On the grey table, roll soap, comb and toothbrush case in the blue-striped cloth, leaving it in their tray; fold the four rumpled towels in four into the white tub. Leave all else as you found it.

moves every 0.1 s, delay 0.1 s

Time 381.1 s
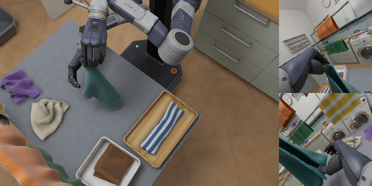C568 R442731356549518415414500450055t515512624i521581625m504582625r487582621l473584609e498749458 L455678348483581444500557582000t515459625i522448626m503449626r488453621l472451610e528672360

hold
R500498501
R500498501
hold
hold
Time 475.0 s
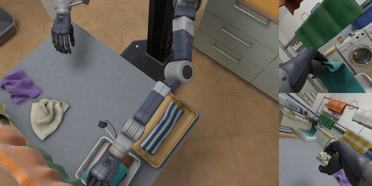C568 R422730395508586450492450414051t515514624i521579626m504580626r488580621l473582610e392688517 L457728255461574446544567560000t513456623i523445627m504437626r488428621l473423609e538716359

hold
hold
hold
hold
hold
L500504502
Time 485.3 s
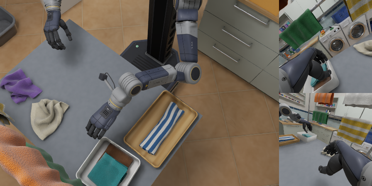C568 R416730403538581455472464411055t515512624i521582626m504581626r488582621l472585610e412743513 L455736309470592477560537571034t515478624i521429625m504428625r488428621l472426609e550735368

R490502511503502485500 L486506527499503506500
R491501511503501484500 L486507526499502506500
R491501510503500484500 L484510527498502507500
R491502509502499485500 L483513529498502509500
R492503509501498485500 L482515529499501510500
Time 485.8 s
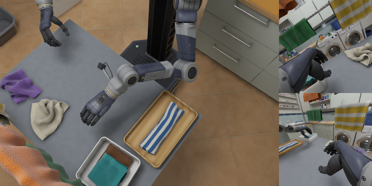C568 R411731409559569459461480410055t515512624i521582626m504581626r488582621l472585610e413744514 L446740323458587476558547567034t515478624i521429625m504428625r488428621l472426609e549744375

R493503509501497485500e499499500 L480517529499500511500
R494503508501496485500 L479518530499500512500
R494503508501496485500 L479519530499500512500
R495502507500496485500 L480520529498500512500
R496502506500497487500 L481520526498500511500
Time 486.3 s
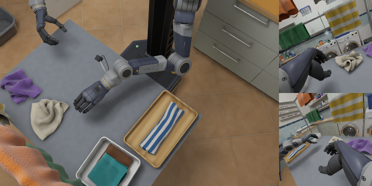C568 R407732413579550464463493408055t515512624i521582626m504581626r488582621l472585610e414745514 L434749339441576474547559565034t515478624i521429625m504428625r488428621l472426609e545757392

R497502505500497490500 L483519521499499510500
R498501504500498493500 L486519516499499508500
R500501502500499495500 L488520511499499506500
R501500501 L490519506500499505500
L493516504500499504500
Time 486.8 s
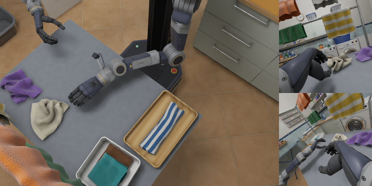C568 R405733416588535468466499406055t515512624i521582626m504581626r488582621l472585610e414746512 L424760349429565472536568564034t515478624i521429625m504428625r488428621l472426609e541764408

L497509502
hold
hold
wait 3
L502499499
hold
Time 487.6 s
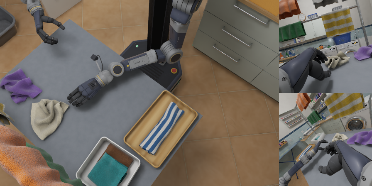C568 R405733416588534468466500406055t515512624i521582626m504581626r488582621l472585610e414746512 L421764350427562471533569565034t515478624i521429625m504428625r488428621l472426609e539765412

hold
L501500500500499501500t500499500m500501500l500501500
L498502499502494502500t500496500i500501500r500502500l500502500
L495504499505490504500t501488498i500505499m500503499
L493504499506487505500t500496500i500502500m500502500
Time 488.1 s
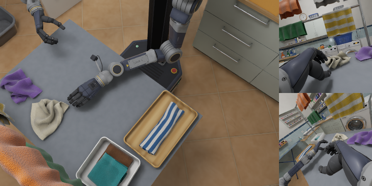C568 R405732416588534468466500406055t515512624i521582626m504581626r488582621l472585610e414746512 L421765349428562469530568567032t515476624i521429625m504429625r488428621l472427609e537765413

L494504499506486505500t500503500
L494504498506486505500
L494505498505486505500
L493504497505487505500
L493503496505489505500
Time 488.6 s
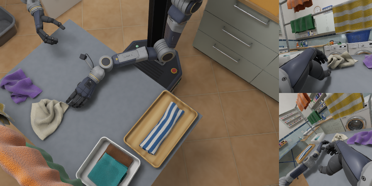C568 R405733416588534468466500406055t515512624i521582626m504581626r488582621l472585610e414746512 L417768348431559458505562578029t515476624i521431625m504431625r488430621l472428609e529763413

L493502494503493503500
L494501493501496501500
L495500492
L495500492
L495499492
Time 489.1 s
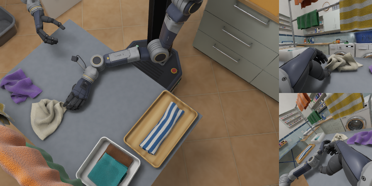C568 R405733416588534468466500406055t515512624i521582626m504581626r488582621l472585610e414746512 L413769344434558452493558581030t515476624i521431625m504431625r488430621l472428609e521760410

L496499493
hold
hold
L501499500
hold
hold
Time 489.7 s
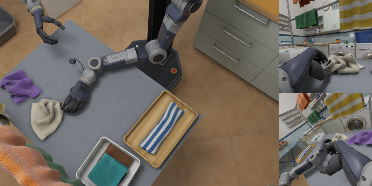C568 R405732416588534468466499406055t515512624i521582626m504581626r488582621l472585610e414746512 L411769342434558452493558581030t515476624i521431625m504431625r488430621l472428609e519759408

L501499499
L500498498
L500498497
L501498497
hold
hold
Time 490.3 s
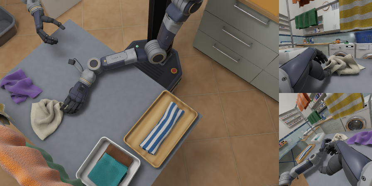C568 R405733416588534468466500406055t515512624i521582626m504581626r488582621l472585610e414746512 L410769340434558452493558581030t515476624i521431625m504431625r488430621l472428609e518758408

L501499500
hold
Lt500497500i500503500m500504500r500504500l500504500
L502498500t500496500i500504500m500505500l500505500
L504496499i500504500m500505500r500505500l500505500
L505496498t500497500i500504500m500505500r500505500l500506500
L504496498t500497500i500504500m500505500r500504500l500506500
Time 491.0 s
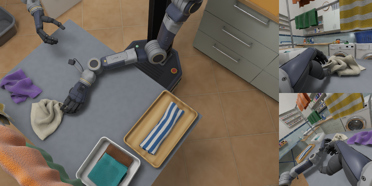C568 R405733416588534468466500406055t515512624i521582626m504581626r488582621l472585610e414746512 L411768340434558452493558581022t515473624i521435625m504436625r488434621l472433609e518758408

L504496499t500497500i500504500m500505500r500505500l500506500
L504496500t500497500i500504500m500505500r500505500l501506500
L504497501t500497500i500504500m500505500r500505500l501506500
L504497501t500496500i500505500m500505500r500505500l500506500
L504498501i500505500m500506500r500505500l500506500
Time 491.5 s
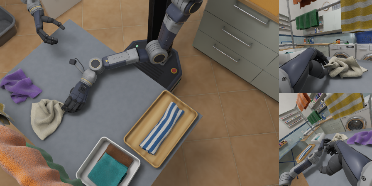C568 R405733416588534468466500406055t515512624i521582626m504581626r488582621l472585610e414746512 L412766340434558452493558581011t515469624i521441625m504443626r488442621l473443610e520759408

L503498501t499496500i500505500m500506500r500505500l500506500
Lt499496500i500505500m500506499r500505500l500505500
Lt500496501i500505500m500505500r500505500
Lt500495500i500506499r500505500
Lt500493499i500506498m500503499
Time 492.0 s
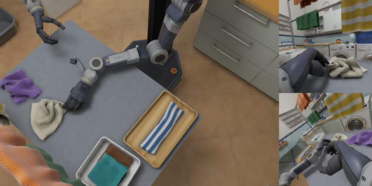C568 R405733416588534468466500406055t515512624i521582626m504581626r488582621l472585610e414746512 L413766340434558452493558581001t515465625i521447626m504451626r487449622l472451610e520759408

Lt500494498i500504498
Lt502481494i499510496m501506496
Lt503469487i498517493m501510495
Lt505462481i497521490m502512493
Li498522490
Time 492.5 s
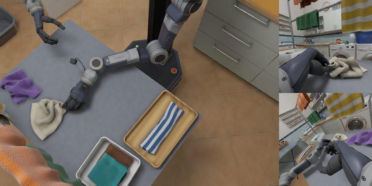C568 R405733416588534468466500406055t515512624i521582626m504581626r488582621l472585610e414746512 L413766340434558452493558581000t514463625i521448626m503452626r488453622l472451610e520759408

Lm503510494
hold
hold
L503493501500502498500
L504487501500504495500
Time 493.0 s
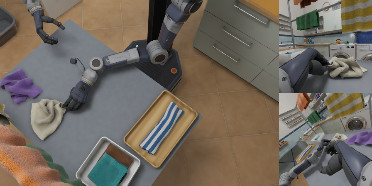C568 R405733416588534468466500406055t515512624i521582626m504581626r488582621l472585610e414746512 L413766340434558452493558581000t513460624i522450625m504453625r488453622l472451610e520759408

L504483501499504493500
L504482501499504493500
L505481502500503494500e501498494
L506480502500502494500
L507475502500502493500
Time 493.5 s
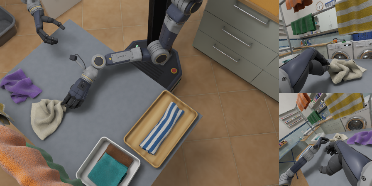C568 R405732416588534468466499406055t515512624i521582626m504581626r488582621l472585610e414746512 L415758341438565456505559581000t513460624i522450625m504453625r488453622l472451610e522759407

L508469503501502491500
L510464504501501490500
L511461505501501490500
L511461505501501489500
L511461505501501489500
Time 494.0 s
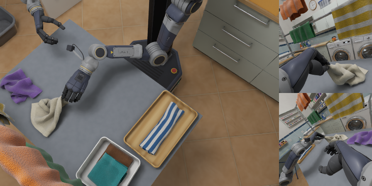C568 R405733416588534468466500406055t515512624i521582626m504581626r488582621l472585610e414746512 L419741343448575459517556581000t513459624i522450625m504453625r488453622l472451610e518756403

L511461505502501489500
L511460505502501489500
L512461506501501489500
L513463507501501490500
L514465508501500491500
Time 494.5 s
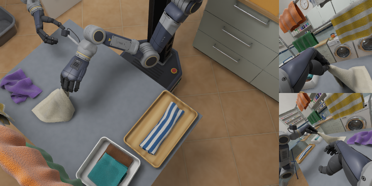C568 R405733416588534468466500406055t515512624i521582626m504581626r488582621l472585610e414746512 L425721346464585462529549582000t513459624i522450625m504453625r488453622l472451610e507746396

L516468508501498492500
L518471510501498493500e486478490
L519473511501498494500e488479490
L519473511501498494500
L519473511501497493500
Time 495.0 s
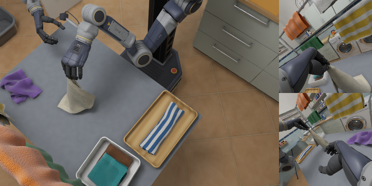C568 R405733416588534468466500406055t515512624i521582626m504581626r488582621l472585610e414746512 L434704351477590463534543584000t513459624i522450625m504453625r488453622l472451610e498734390

L519473511501497493500
L519473511501498493500
L519472511500498494500e481479510
L519473510500497494500e471484534
L518479511501497494500e470487544
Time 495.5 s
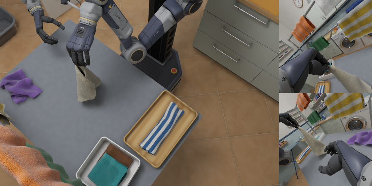C568 R405733416588534468466500406055t515512624i521582626m504581626r488582621l472585610e414746512 L444689356490593463535538586000t513459624i522450625m504453625r488453622l472451610e490722390

L517484510501498495500e478488536
L516488508501498496500e485490528
L515492507501498496500e489492523
L515494508500498497500e491494522
L515495509500498498500e493495520
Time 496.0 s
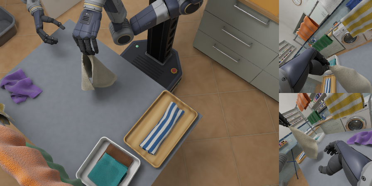C568 R405733416588534468466500406055t515512624i521582626m504581626r488582621l472585610e414746512 L453681362499594466535532588000t513459624i522450625m504453625r488453622l472451610e479716408

L514495508500498498500e494494518
L512496507501498498500e495494515
L508498504
hold
hold
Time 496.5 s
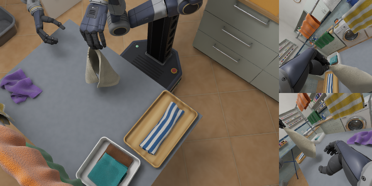C568 R405732416588534468466499406055t515512624i521582626m504581626r488582621l472585610e414746512 L459679366503594467533530589000t513459624i522450625m504453625r488453622l472451610e476713416

hold
hold
hold
hold
L502500501
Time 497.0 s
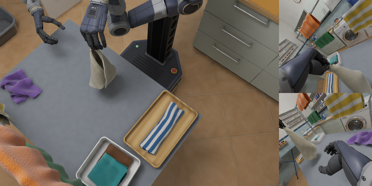C568 R405733416588534468466499406055t515512624i521582626m504581626r488582621l472585610e414746512 L459680365503594467533530589000t513459624i522450625m504453625r488453622l472451610e476713416

hold
hold
hold
hold
hold
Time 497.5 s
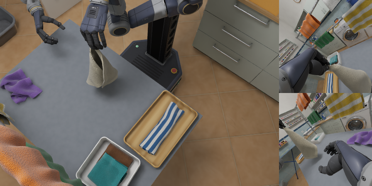C568 R405733416588534468466500406055t515512624i521582626m504581626r488582621l472585610e414746512 L459680366503594467533530589000t513459624i522450625m504453625r488453622l472451610e476713416

hold
hold
hold
hold
hold
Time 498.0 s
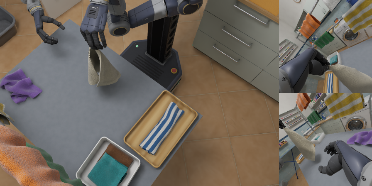C568 R405733416588534468466500406055t515512624i521582626m504581626r488582621l472585610e414746512 L459680366503594467533530589000t513459624i522450625m504453625r488453622l472451610e476713416

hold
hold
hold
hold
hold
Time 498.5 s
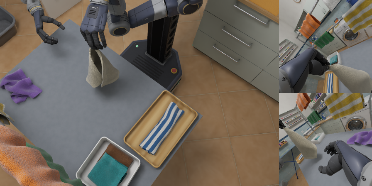C568 R405733416588534468466500406055t515512624i521582626m504581626r488582621l472585610e414746512 L459680366503594467533530589000t513459624i522450625m504453625r488453622l472451610e476713416

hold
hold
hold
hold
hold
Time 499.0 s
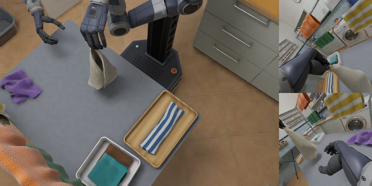C568 R405733416588534468466500406055t515512624i521582626m504581626r488582621l472585610e414746512 L459680366503594467533530589000t513459624i522450625m504453625r488453622l472451610e476713416

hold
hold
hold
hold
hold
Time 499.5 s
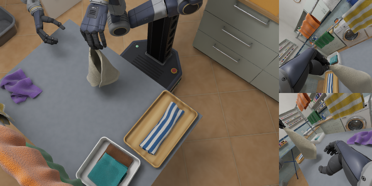C568 R405733416588534468466500406055t515512624i521582626m504581626r488582621l472585610e414746512 L459680366503594467533530589000t513459624i522450625m504453625r488453622l472451610e476713416

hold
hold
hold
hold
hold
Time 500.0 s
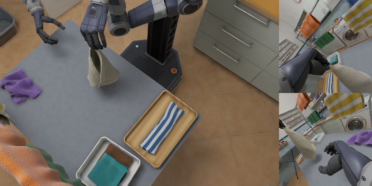C568 R405733416588534468466500406055t515512624i521582626m504581626r488582621l472585610e414746512 L459680366503594467533530589000t513459624i522450625m504453625r488453622l472451610e476713416

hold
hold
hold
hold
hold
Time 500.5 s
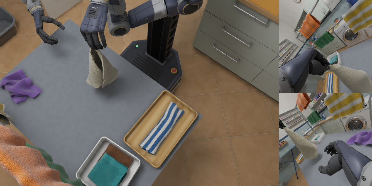C568 R405733416588534468466500406055t515512624i521582626m504581626r488582621l472585610e414746512 L459680366503594467533530589000t513459624i522450625m504453625r488453622l472451610e476713416

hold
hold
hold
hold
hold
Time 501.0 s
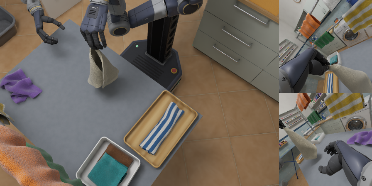C568 R405733416588534468466500406055t515512624i521582626m504581626r488582621l472585610e414746512 L459680366503594467533530589000t513459624i522450625m504453625r488453622l472451610e476713416

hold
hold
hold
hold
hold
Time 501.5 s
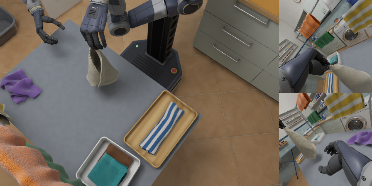C568 R405733416588534468466500406055t515512624i521582626m504581626r488582621l472585610e414746512 L459680366503594467533530589000t513459624i522450625m504453625r488453622l472451610e476713416

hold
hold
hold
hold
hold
